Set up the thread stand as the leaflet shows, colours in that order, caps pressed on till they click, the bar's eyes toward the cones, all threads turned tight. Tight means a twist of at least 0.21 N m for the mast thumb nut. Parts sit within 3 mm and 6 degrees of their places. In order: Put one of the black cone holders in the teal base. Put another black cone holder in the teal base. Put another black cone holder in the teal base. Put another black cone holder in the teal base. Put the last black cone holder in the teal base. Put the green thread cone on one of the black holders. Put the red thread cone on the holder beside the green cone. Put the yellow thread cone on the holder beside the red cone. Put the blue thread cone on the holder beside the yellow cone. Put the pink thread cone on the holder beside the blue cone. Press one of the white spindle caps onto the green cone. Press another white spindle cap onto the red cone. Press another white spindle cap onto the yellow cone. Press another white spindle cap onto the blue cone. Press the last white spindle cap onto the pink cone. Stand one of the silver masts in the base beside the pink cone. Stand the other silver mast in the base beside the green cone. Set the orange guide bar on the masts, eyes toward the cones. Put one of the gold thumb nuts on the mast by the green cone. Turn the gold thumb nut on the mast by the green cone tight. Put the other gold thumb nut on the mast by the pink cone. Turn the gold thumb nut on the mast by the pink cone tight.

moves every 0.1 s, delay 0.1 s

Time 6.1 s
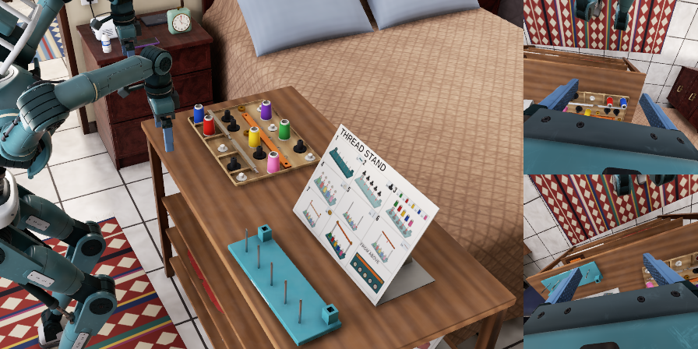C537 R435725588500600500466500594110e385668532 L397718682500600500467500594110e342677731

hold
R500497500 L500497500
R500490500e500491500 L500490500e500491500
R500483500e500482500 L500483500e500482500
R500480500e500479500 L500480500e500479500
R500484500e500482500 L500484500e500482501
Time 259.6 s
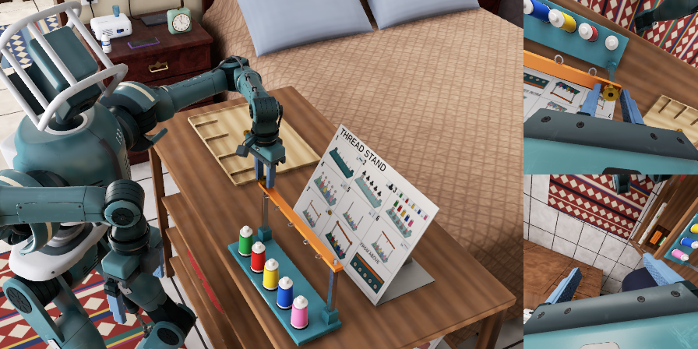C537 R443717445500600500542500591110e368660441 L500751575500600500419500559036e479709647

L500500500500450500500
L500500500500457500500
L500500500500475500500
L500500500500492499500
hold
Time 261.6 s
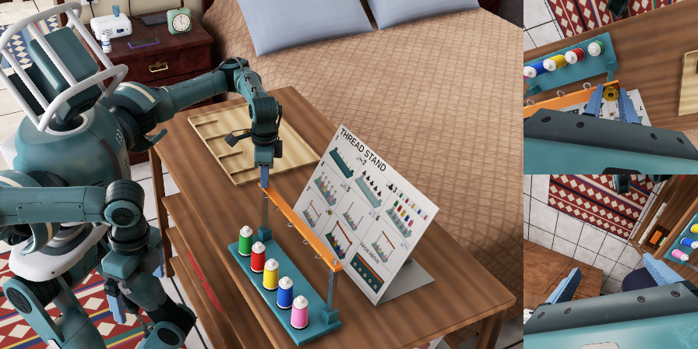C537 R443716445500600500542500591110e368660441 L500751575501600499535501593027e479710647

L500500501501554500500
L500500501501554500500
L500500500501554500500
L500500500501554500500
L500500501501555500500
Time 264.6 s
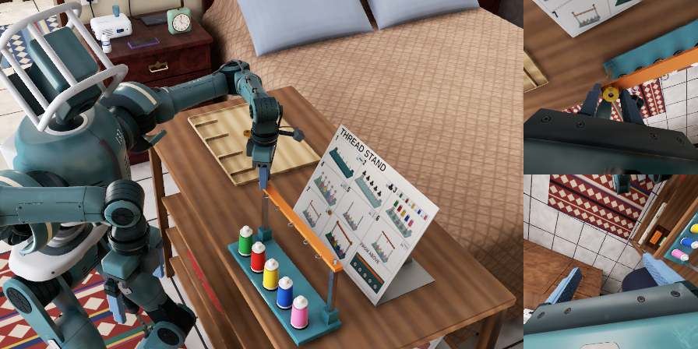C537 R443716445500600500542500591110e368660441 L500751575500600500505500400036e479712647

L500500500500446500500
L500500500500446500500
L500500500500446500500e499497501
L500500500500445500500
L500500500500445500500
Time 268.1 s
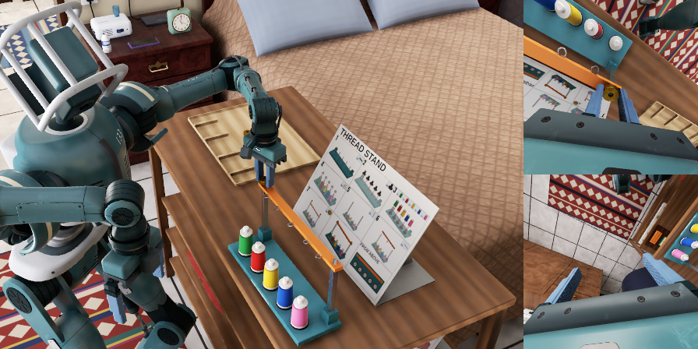C537 R443716445500600500542500591110e368660441 L500751575501600499446501584026e479709647

L500500500501555501500
L499500500501554500500
L499500500501554500500
L500500501501555501500e500498500
L500500501501554501500
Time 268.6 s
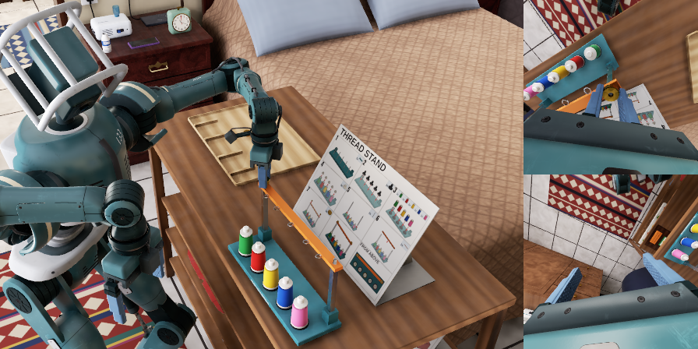C537 R443717445500600500542500591110e368660441 L500751575500600499545501589026e479710647

L500500500501554500500
L500500500501555500500
L500500501500555500500
L500500501500554500500
L500500500501554500500e501500499
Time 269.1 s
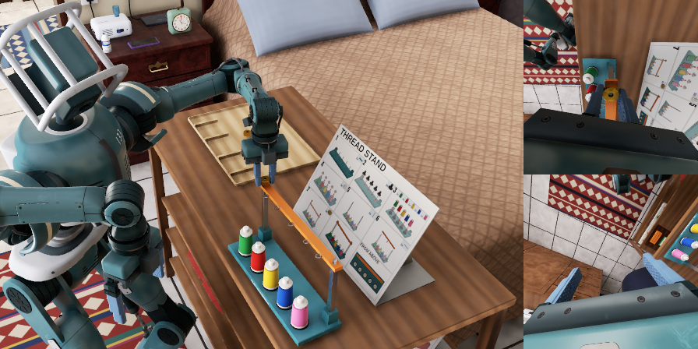C537 R443716445500600500542500591110e368660441 L500751575500600499600500507026e479711647

L500500500501554500500
L500500500500554500500
L500500501500554500500
L500500500500555500500e500498499
L500500500501554500500
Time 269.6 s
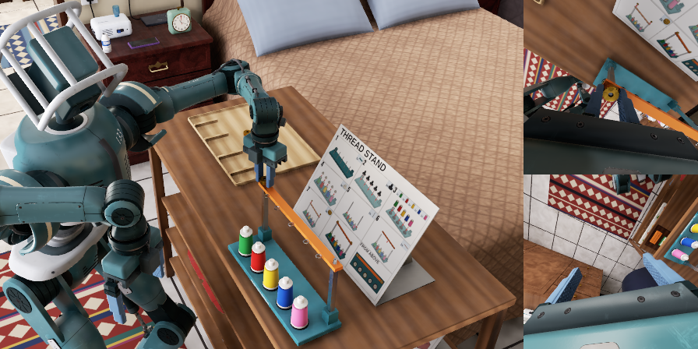C537 R443716445500600500542500591110e368660441 L500751575500600499557499418026e479711647

L500500500500554500500
L500500501500554500500
L500500500500555500500
L500500500501555500500e500499500
L500500500501553500500
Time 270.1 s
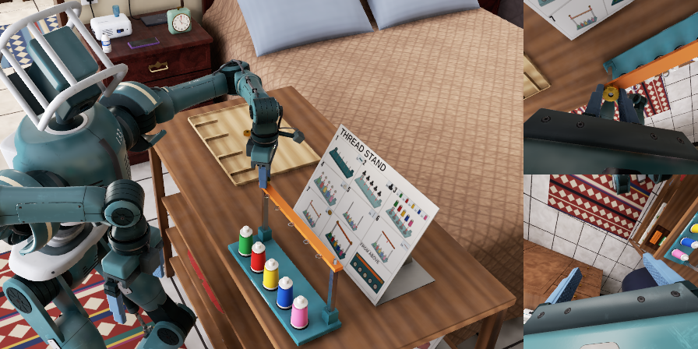C537 R443717445500600500542500591110e368660441 L500751575500600500458500409026e480712647

L500500501500549500500
L500500501500543500500
L500500500501526500500
L500500500501509500500
hold
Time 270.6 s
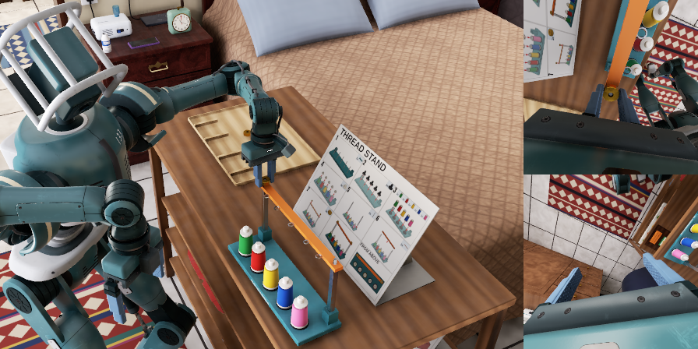C537 R443716445500600500542500591110e368660441 L500751575500600500413500450026e480713647

hold
L500500500500481500510
L500500500500462500500
L500500500500453500500e499495500
L500500500500448500500
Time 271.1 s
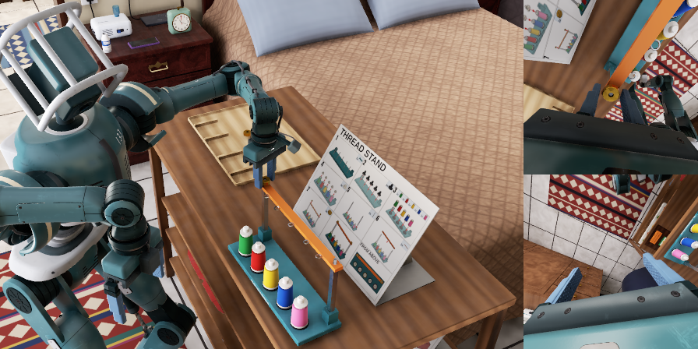C537 R443717445500600500542500591110e368660441 L500751575500600500445500416036e479712647

L500500500500446500500
L500500500500446500500
L500500500500446500500
L500500500500446500500
L500500500500446500500e500497499
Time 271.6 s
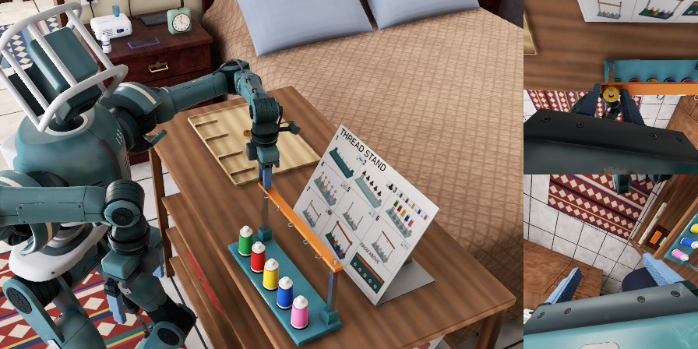C537 R443716445500600500542500591110e368660441 L499751575500600500544499410036e479712647

L500500500500445500500
L500500500500445500500
L500500500500446500500
L500500500500446500500e500497499
L500500500500445500500
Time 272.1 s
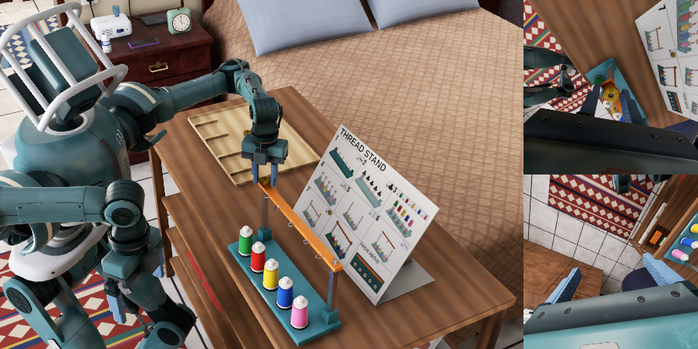C537 R443716445500600500542500591110e368660441 L500751575500600500600500492036e479711647

L500500500500445500500
L500500500500446500500
L500500500500446500500e500497499
L500500500500446500500
L500500500500446500500
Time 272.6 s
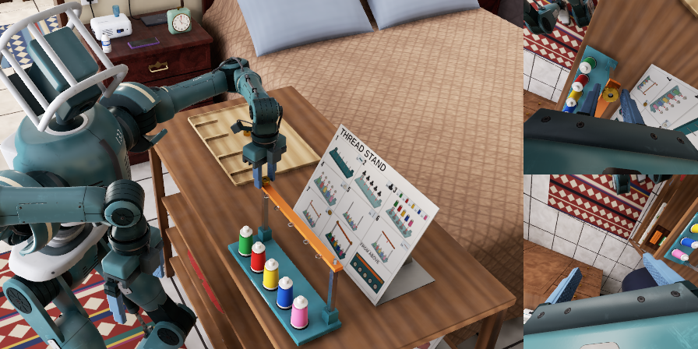C537 R443717445500600500542500591110e368660441 L500751575500600500557500582036e479710647

L500500500500446500500
L500500500500445500500e499497502
L500500500500445500500
L500500500500446499500
L500500500500446499500
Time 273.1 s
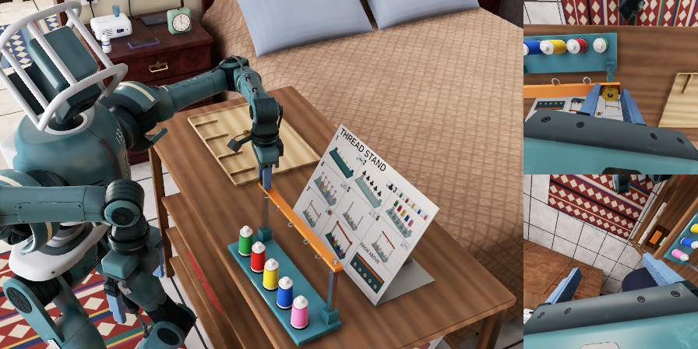C537 R443716445500600500542500591110e368660441 L500751575501600500449500586036e479709647

L500500500499446500500
L500500500499447500500e499496500
L500500500500450500500
L500500500500457500500
L500500500500475500500
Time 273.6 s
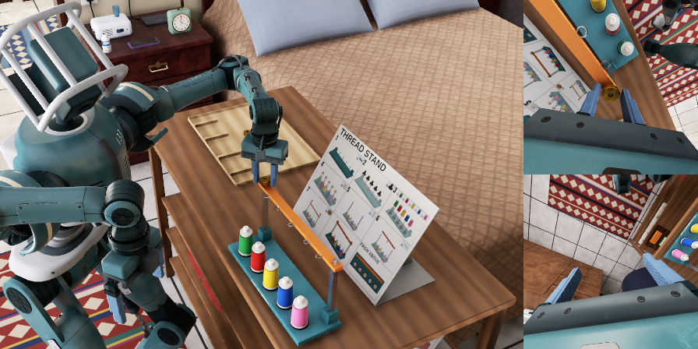C537 R443716445500600500542500591110e368660441 L500751575500600500402500519036e479709647

L500500500500492500500
hold
L500500500500500500464
hold
hold
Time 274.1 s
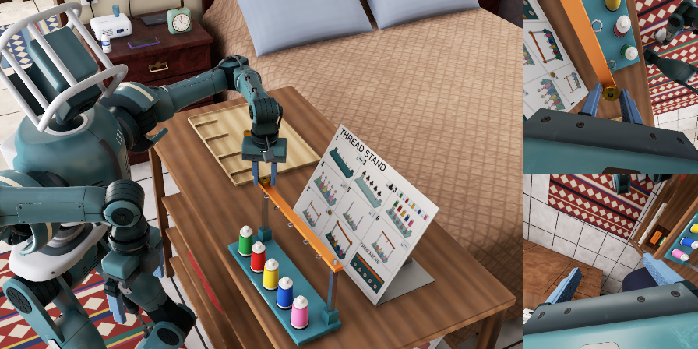C537 R443716445500600500542500591110e368660441 L500751575500600500401500512028e479709647

hold
L500500500500503500500
L500500500500518500500
L500500500500536500500
L500500500500547500500
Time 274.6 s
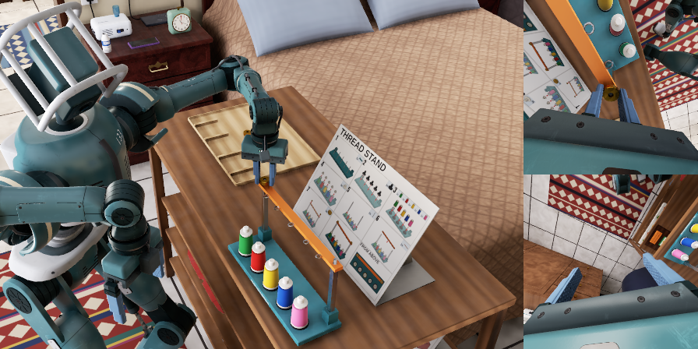C537 R443716445500600500542500591110e368660441 L500751575500600500408501539027e479709647

L500500500500552500500e500498499
L500500500500554500500
L500500500500554500500
L500500500500554500500
L500500500500554500500
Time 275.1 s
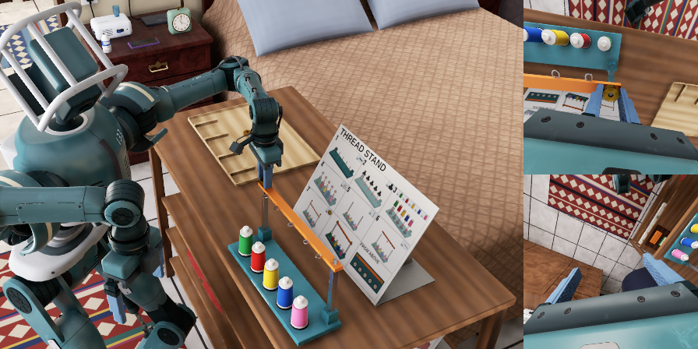C537 R443716445500600500542500591110e368660441 L500751575501600499494501600027e479710647

L500500500500554500500
L500500500501555500500e500500501
L500500500501555500500
L500500500501554500500
L500500501501554500500
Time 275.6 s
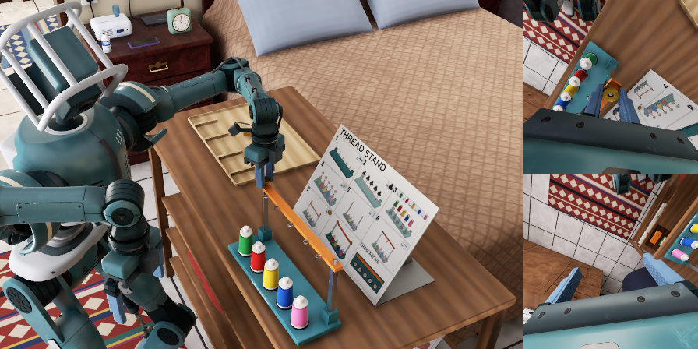C537 R443716445500600500542500591110e368660441 L500751575501600499577500564027e479711647

L500500501501554500500e500499500
L500500501501554500500
L500500501501554500500
L500500500501555500500
L500500500500555500500
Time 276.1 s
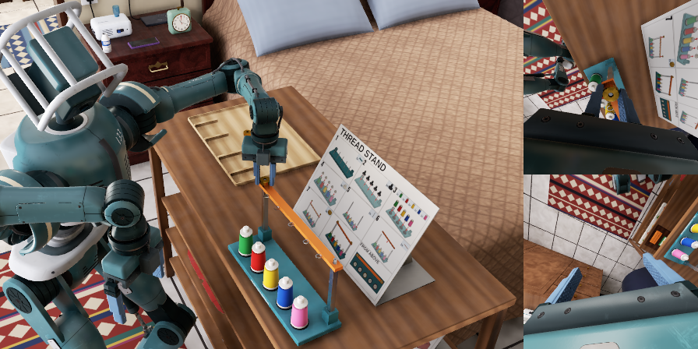C537 R443716445500600500542500591110e368660441 L500751575500600500594500467027e479711647

L500500500500554500500e500499499
L500500500500554500500
L500500500500555500500
L500500500501555500500
L500500500501554500500e500500501
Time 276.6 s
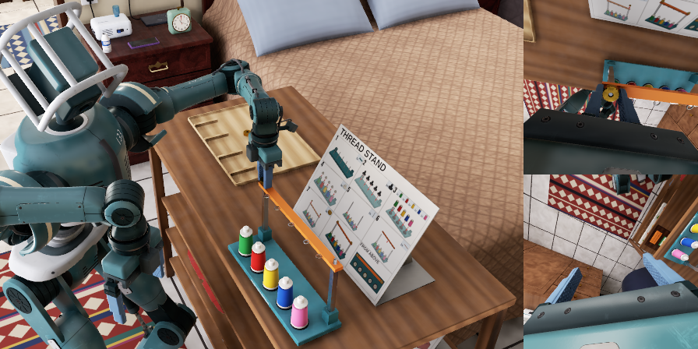C537 R443716445500600500542500591110e368660441 L500751575500600500509500400027e480712647

L500500501500554500500
L500500501500554500500
L500500500501554500500
L500500500501550500500e501499498
L500500500501543500500
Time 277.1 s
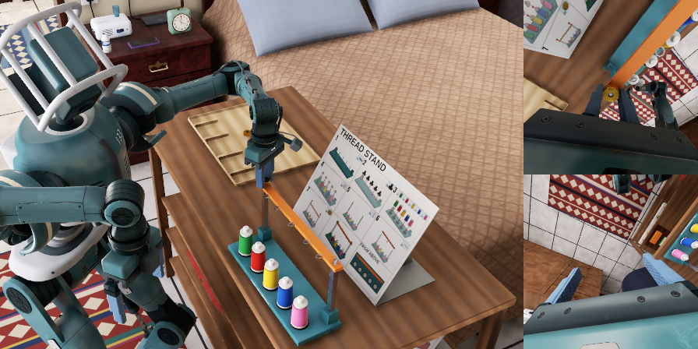C537 R443716445500600500542500591110e368660441 L500752575500600499427500431027e479712647

L500500501501525500500
L500500501500508500500
hold
hold
L500500500501483500510
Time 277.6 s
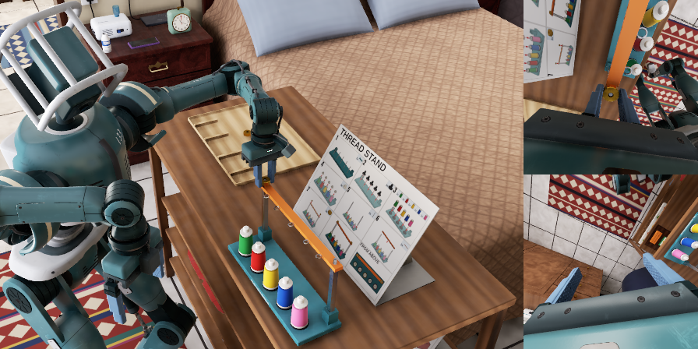C537 R443716445500600500542500591110e368660441 L500752575500600499414500449027e479712647

L500500500501464500509
L500500500500454500500
L500500500500449499500e499496500
L500500500500448499500
L500500500500448500500
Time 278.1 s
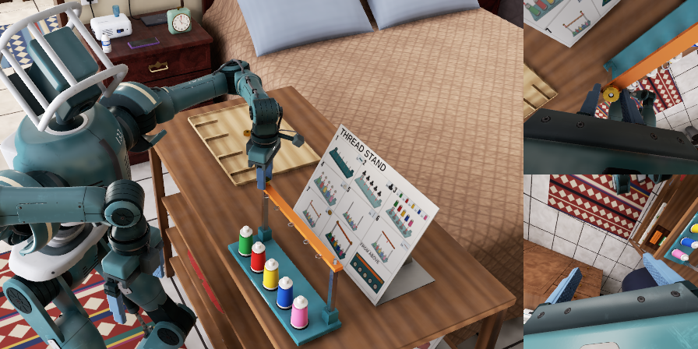C537 R443717445500600500542500591110e368660441 L500752576501600500481500402036e479712647

L500500500499447500500
L500500499500447500500
L500500500500447500500e500496499
L500500500500448500500
L500500500500447500500
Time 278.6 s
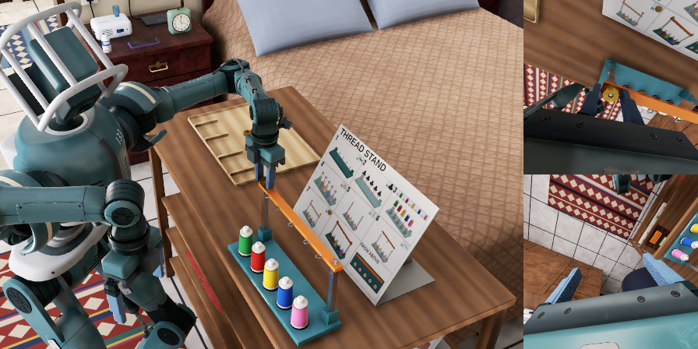C537 R443716445500600500542500591110e368660441 L500751575500600500573500432036e479711647

L500501500500447500500
L500500500500448500500
L500500500500448500500
L500500500500447500500e499496501
L500500500500447500500
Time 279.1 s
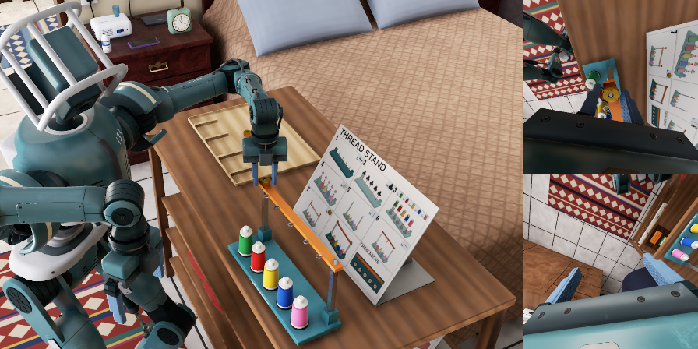C537 R443717445500600500542500591110e368660441 L500752575500600500594500535036e479711647

L500500500500447500500
L500500500500447500500
L500500500500448499500
L500500500500449499500e499496501
L500500500500452500500
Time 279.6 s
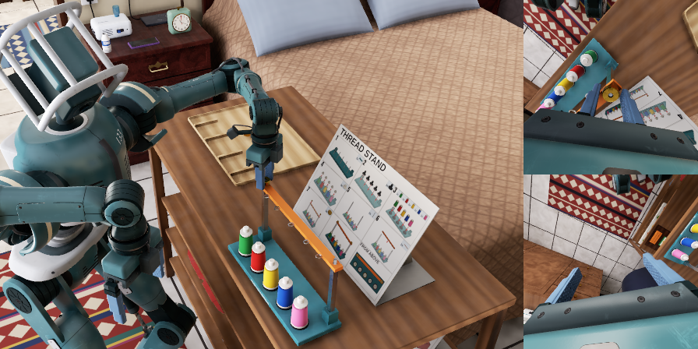C537 R443716445500600500542500591110e368660441 L500752575501600500532500595036e479710647

L500500500499458500500
L500500500499475500500
L500500500500492500500
hold
L500500500500500500464
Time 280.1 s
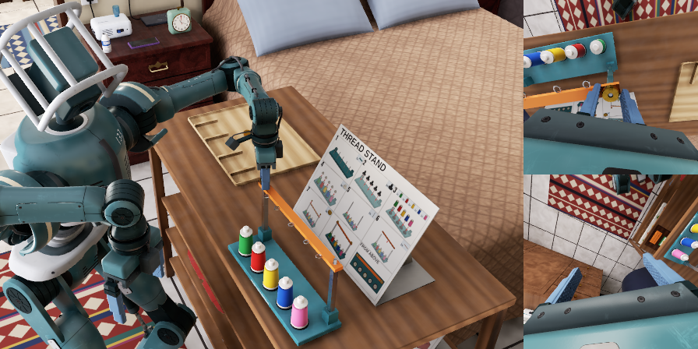C537 R443716445500600500542500591110e368660441 L500752575501600500492500600036e479710647

hold
hold
hold
L500500500500503500500
L500500500500518500500
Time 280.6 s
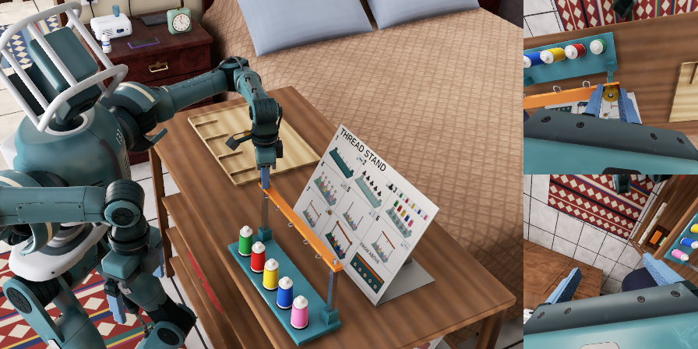C537 R443716445500600500542500591110e368660441 L500752575501600500493500600027e479710647

L500500500500535500500
L500500500500545500500
L500500500500550500500
L500500500501552500500e500497500
L500500500501553500500
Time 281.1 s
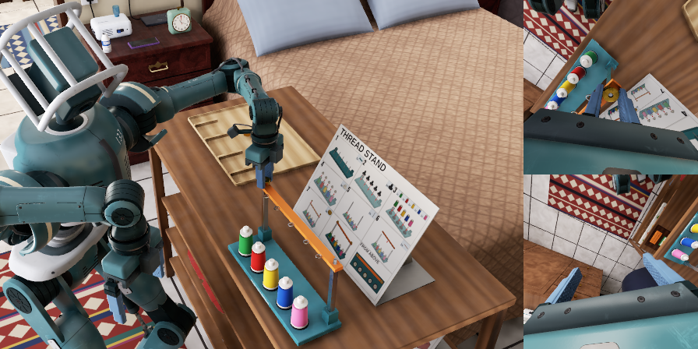C537 R443716445500600500542500591110e368660441 L500752575501600499577500564027e479710647

L500500500501553500500
L500500501501553500500
L500500501501553500500
L500500501501553500500
L500500500501553500500
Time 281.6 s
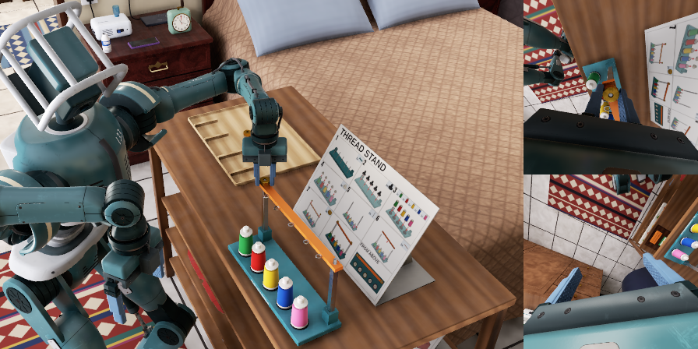C537 R443717445500600500542500591110e368660441 L500752575501600499598499479027e479711647

L500500500500552500500e500499499
L500500500500552500500
L500500500501553500500
L500500500501553500500
L500500501501553500500
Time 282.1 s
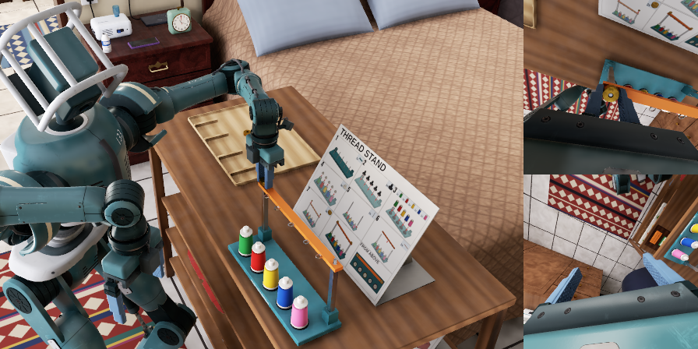C537 R443716445500600500542500591110e368660441 L500752575501600499535499406027e479712647

L500500501501553500500e500497499
L500500500501551501500
L500500500500484500500
hold
hold
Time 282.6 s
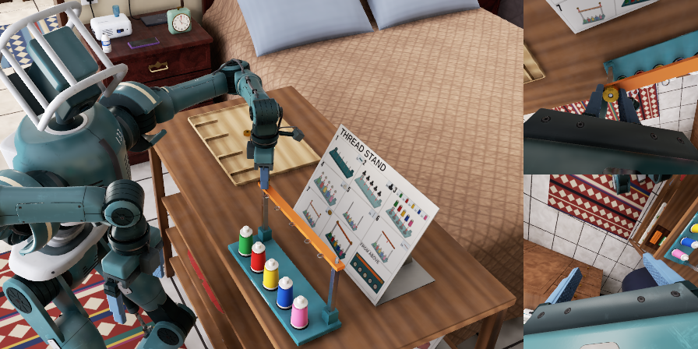C537 R443716445500600500542500591110e368660441 L500752575500600500510500400026e479712647

hold
hold
L500500500500500500514
hold
hold
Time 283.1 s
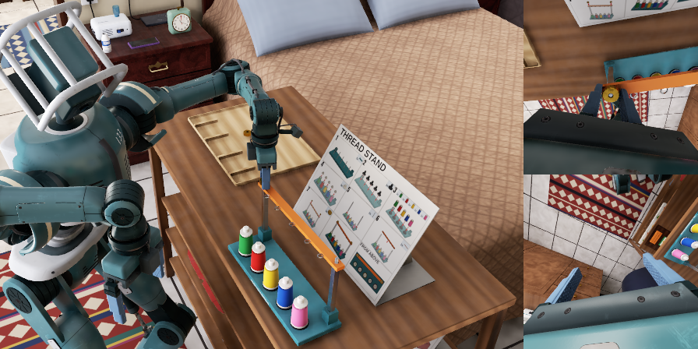C537 R443716445500600500542500591110e368660441 L500752575500600500510500401039e479712647

hold
L500498500
L500492500
L500483500
L500473500
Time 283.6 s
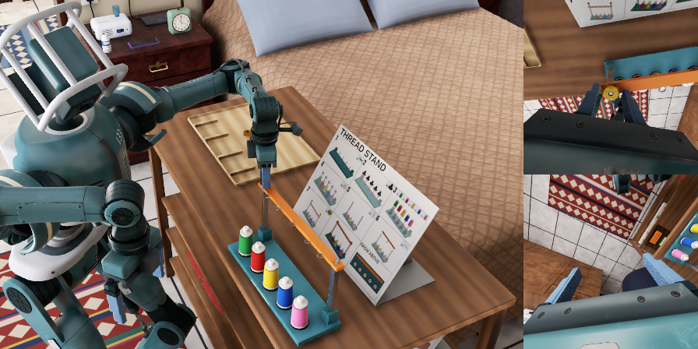C537 R443716445500600500542500591110e368660441 L500746575500600500510500401040e480711646

L500468500
L500467500
L500471500e502487495
L500479499e500487498
L500488500e499491500
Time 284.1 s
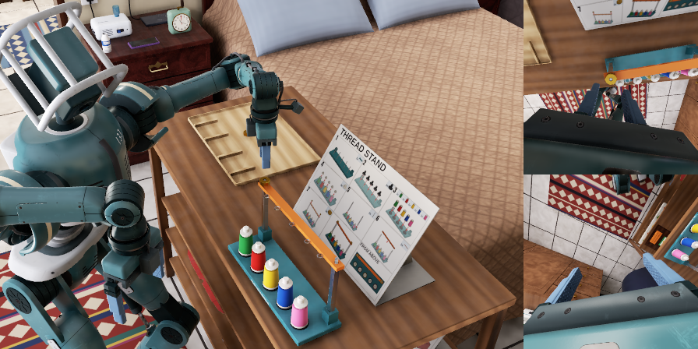C537 R443717445500600500542500591110e368660441 L500732575501600500510500401040e481704644

L500495500500500500500e500498500
hold
hold
hold
B502498499
B512493495
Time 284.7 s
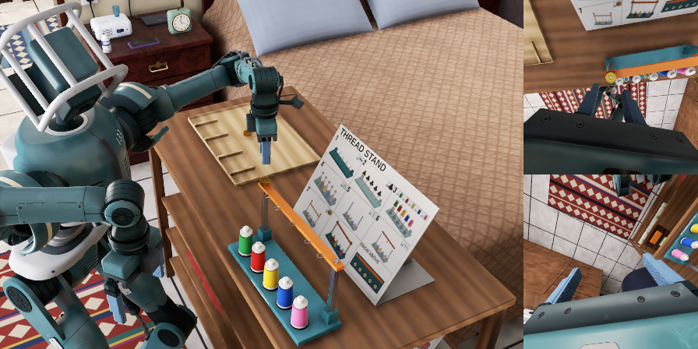C537 R443716445500600500542500591110e368660441 L500731575501600500510500401040e481704643

B525485490
L502501497500500500500 B535478486
B537476485
L500500500 B531479487
B519488492
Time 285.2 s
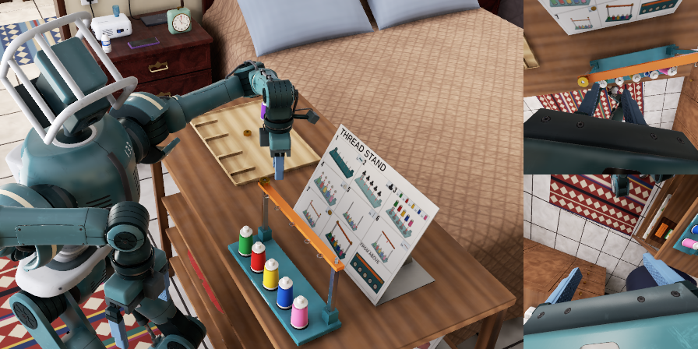C537 R449717424500600500547500588110e373660425 L511731552501600500505500400040e496704621

hold
hold
hold
hold
hold
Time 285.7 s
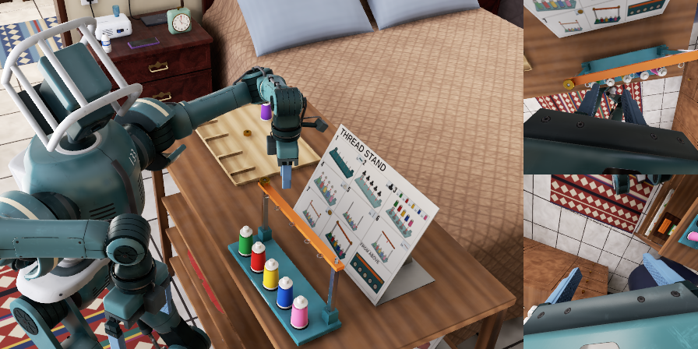C537 R449716423500600500547500588110e374660424 L512731551501600499505499400040e497704620

hold
hold
L497502507500496500500
L494505516500491500500
L489508528500485499500
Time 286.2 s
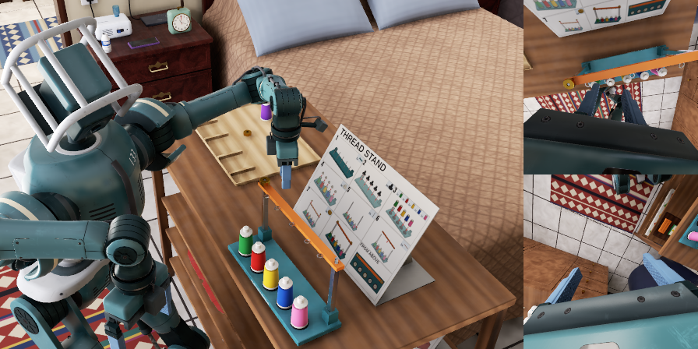C537 R449717423500600500547500588110e374660424 L511732553501600500509500400040e495705623

L485510539500479499500
L483512546499475499500
L482513549499473499500
L481513550500473499500
L481513550500473499500
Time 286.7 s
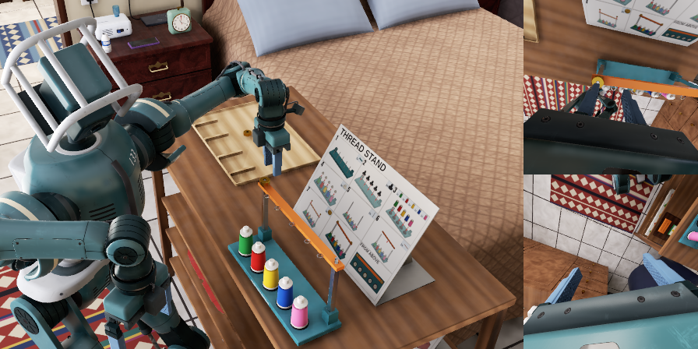C537 R449716423500600500547500588110e374660424 L502738576503600499551497414040e474711645

L481514550499473499500
L482514550499472499500
L483514550499472499500
Re501500500 L484514550499473499500e429498513
L485513551499473499500e428487506
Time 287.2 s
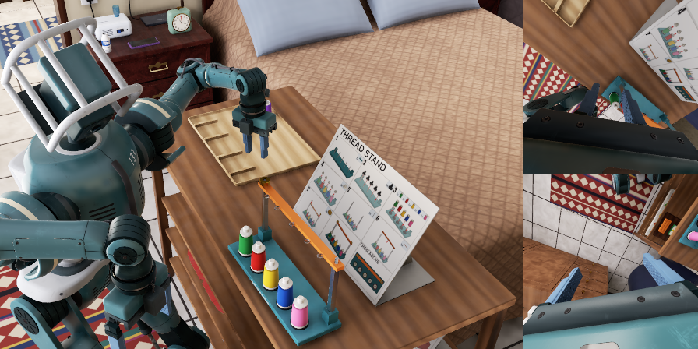C537 R449716423500600500547500588110e374660424 L493746604506600499587494452040e437715658

L486512552499472499500e436488499
L488513552498472499500e446499495
L490514553498473498500
L491514553498473498500
L491514553498472499500
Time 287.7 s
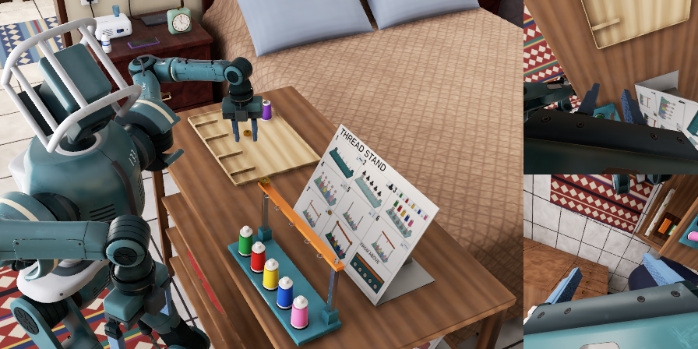C537 R449716423500600500547500588110e374660424 L486754633510600498599490503040e408714655

Re500499500 L493513553498472499500e481505494
L495513552498473499500e489506496
Re500503500 L497514552497473499500e494505498
Re500501499 L498514553497473499500e499505499
L499514553497473499500e503505501
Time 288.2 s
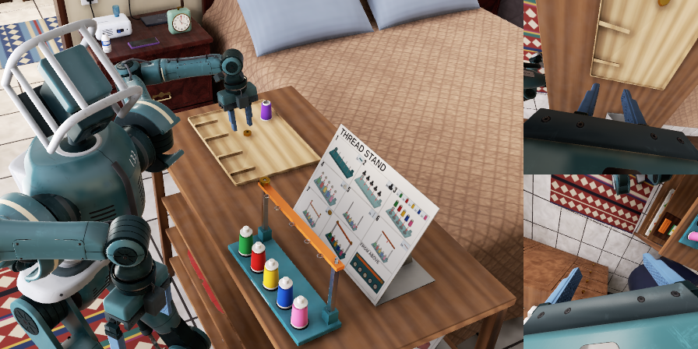C537 R449716423500600500547500588110e374661423 L483762665512599498581491558040e402716653

L500514553497473498500e509505503
L501513553497473498500e512504504
L501513552497473499500e519506506
L501513552497473499500
L502513551497473499500
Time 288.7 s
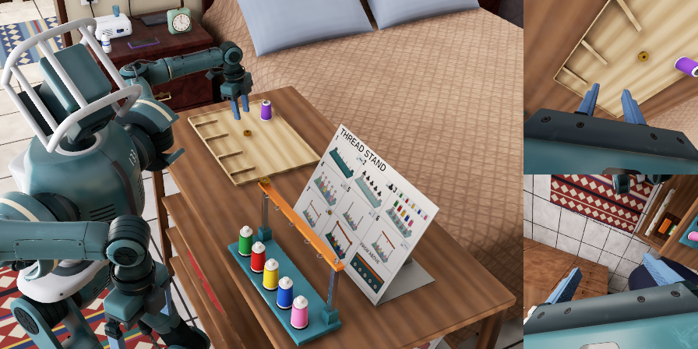C537 R449716423500600500547500588110e374661423 L483769692515599498545495589040e410719655

L502512545497477499500
L502510535497481499500
L503510521498486499500
L504510509500491499500
L504506503
